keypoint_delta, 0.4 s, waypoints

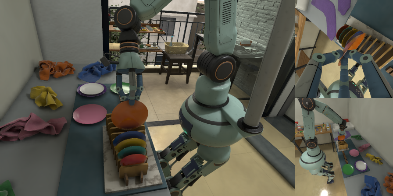R -22 313 473, 12 83 -54, -18 56 81, 0, tips 0 -9 146, 6 4 146, -5 4 146. Base. Camera 548, 5 53 85, 100 -9 0

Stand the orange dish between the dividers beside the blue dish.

R500537494502501500499510519t500516491i480488485m520488484 B500500500
